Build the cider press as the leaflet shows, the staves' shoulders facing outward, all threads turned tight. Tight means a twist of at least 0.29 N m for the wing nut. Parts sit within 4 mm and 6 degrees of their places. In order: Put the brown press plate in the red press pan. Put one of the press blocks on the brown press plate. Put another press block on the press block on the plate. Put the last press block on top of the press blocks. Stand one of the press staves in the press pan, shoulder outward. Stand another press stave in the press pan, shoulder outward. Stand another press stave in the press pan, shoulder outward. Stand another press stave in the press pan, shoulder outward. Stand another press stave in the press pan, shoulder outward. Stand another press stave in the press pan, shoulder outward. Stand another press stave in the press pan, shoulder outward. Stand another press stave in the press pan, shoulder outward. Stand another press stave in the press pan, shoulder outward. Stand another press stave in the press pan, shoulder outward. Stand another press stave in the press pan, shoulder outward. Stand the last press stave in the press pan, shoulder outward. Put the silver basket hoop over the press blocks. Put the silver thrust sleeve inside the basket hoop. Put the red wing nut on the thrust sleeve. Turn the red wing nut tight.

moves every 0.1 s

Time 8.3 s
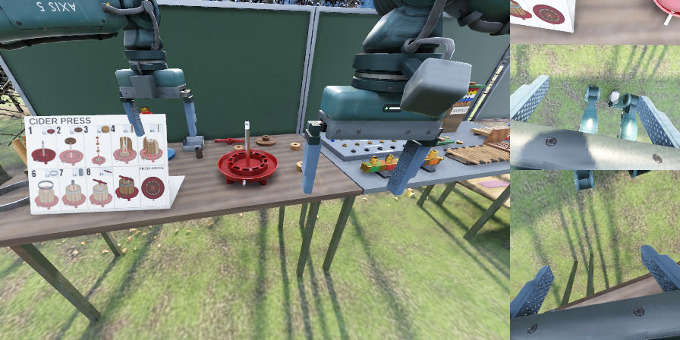C531 R535546304501600499400501504110e604503277 L453543353501600500600499497110e414501290 E501532

hold
E510509
E534531
E561555
E575569
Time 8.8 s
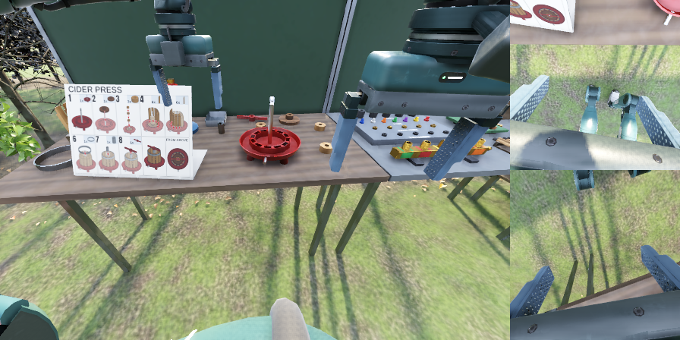C540 R547543298501600499402501519110e611500261 L473540360501600500598499481110e424498304 E511540

E568562
E543540
hold
hold
hold
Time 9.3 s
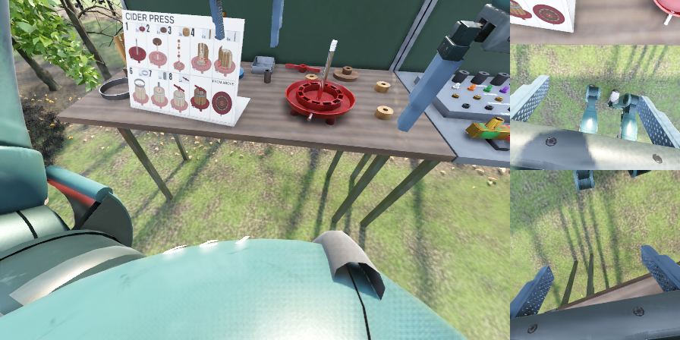C550 R559539289500600499407501538110e614497240 L499537364501600500593499463110e440494318 E522550

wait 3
R500499500 L500499500
R500496500e500496500 L500496500e500496500
R500491500e500490500 L500491500e500490500
R500485500e500484500 L500485500e500484500
R500480500e500481500 L500480500e500481500
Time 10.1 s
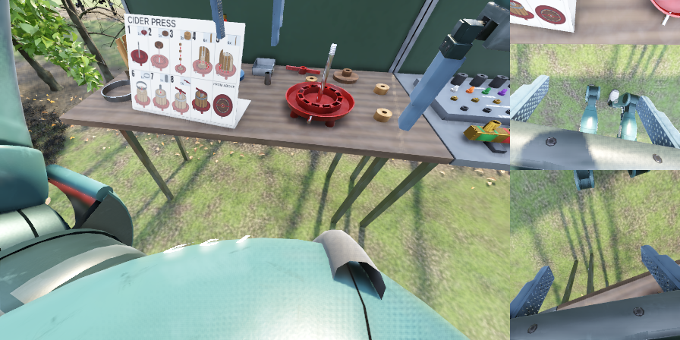C550 R559539289501600499407501538110e614497240 L499536364501600500593499463110e440494318 E522550

R500475500e499479500 L500475500e501479500
R500476500e499479500 L500476500e501479500
R500477500e499479500 L500477500e501479500
R500480500e500480500 L500480500e500480500
R500481500e500480500 L500481500e500480500
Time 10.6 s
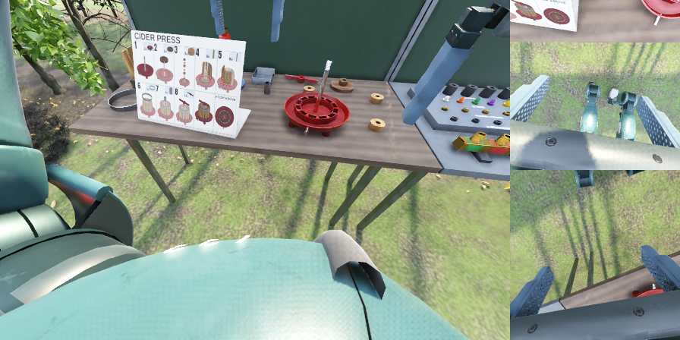C550 R559537289500600499407501538110e614496240 L499535364501600500593499463110e441494318 E522550

R500481500e500480500 L500480500e500480500
R500481500e500480500 L500481500e500480500
R500481499e500480500 L500481500e500480500
R500480500e500480500 L500480500e500480500
R500479500e500480500 L500479500e500480500
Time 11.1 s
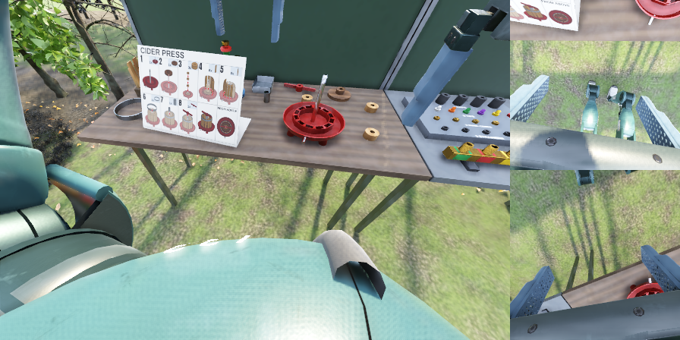C550 R559537289500600499408501538110e614496240 L499535364501600500593499463110e440494318 E522550

R500481500e500481500 L500481500e500480500
R500482500e501481500 L500482500e500481500
R500480500e500480500 L501480500e500480500
R500480500e500480500 L500480500e500480500
R500480500e500480500 L500480500e500480500
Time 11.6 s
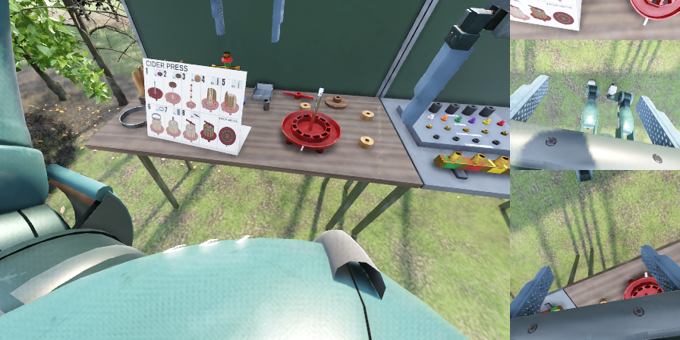C550 R559537289500600499408501538110e614497240 L499535364501600500593499463110e441494318 E522550

R500483500e501481500 L500483500e499481501
R500488500e502483500 L500488500e498483501
R500494500e501490500 L500494500e499490501
hold
hold
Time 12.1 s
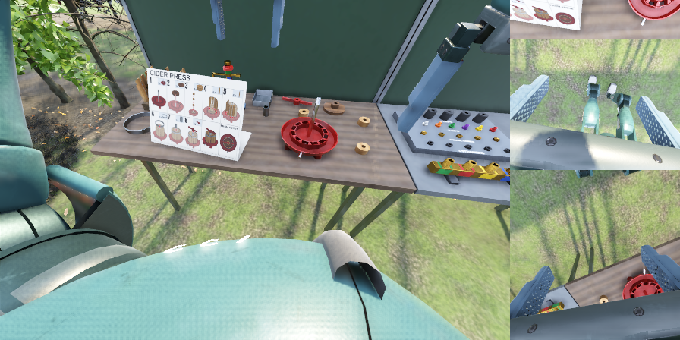C550 R559539289501600499407501538110e615497240 L499537364501600500593499463110e440494319 E522550

hold
hold
R501500501500501500465 L499499499
R505505504499506501500 L493501496
R511512508497512502500 L483503492
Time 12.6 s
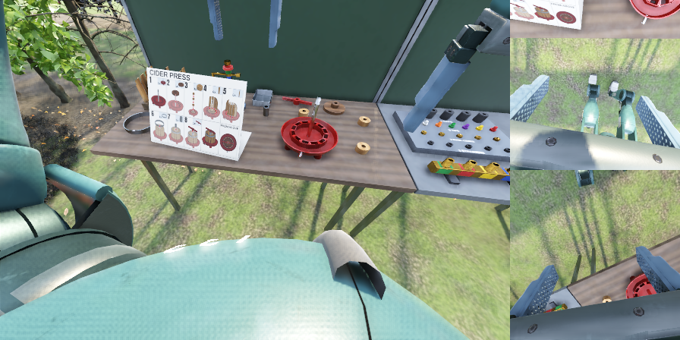C550 R560541290499600498410500544094e615498240 L497537363501600500593499463110e438494318 E522550

R518521514495522503500 L470506484
R524529520494531504500 L459508478
R527534524493535506500e510516502 L453509475e448507482
R528536527494538508500e510517502 L450510473e447512478
R526536529495539509500e510519502 L449510472e447525481
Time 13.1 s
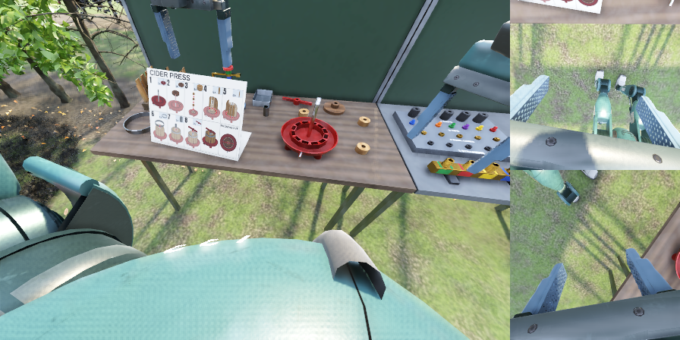C550 R574558302484598491453500588075e620506242 L473542350501600500593499463110e413498310 E522550

R524536531496539509500e509520503 L448510472e449535482
R521535532498537509500e508519503 L449510473
R520536534499538509500e507519503 L449510472e457544479
R518535536501538509500e506519503 L451509473
R517535538503538510500e505518504 L454509476
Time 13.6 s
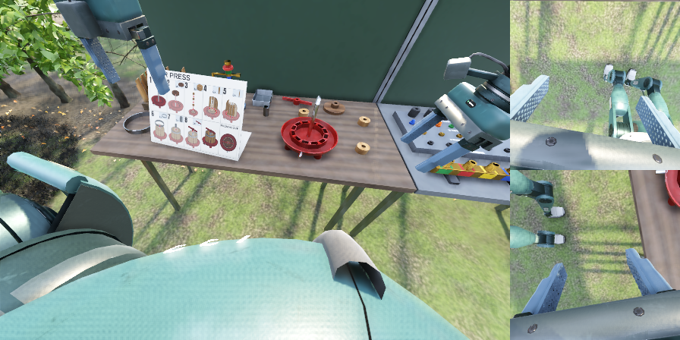C550 R585578321466594507523501597075e624517244 L445547336501600500593499462110e388520299 E522550

R516533537504537509500 L466507482
R514531536505535508500 L478504488e489513485
R513531538506535507500 L489502495e494501489
R513532541507537507500 L496500498e497500495
R512534543508538506500 Le499500499
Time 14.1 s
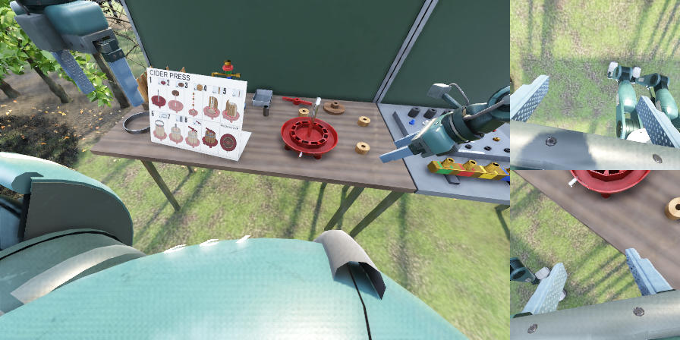C550 R594597342469586540580501559075e624525248 L437549331501600500593499462110e382529292 E522550

R511534544509538504500e489507523
R507528537508532503500
R503518526507522502500
R502513520506516501500
R502512518505515500500
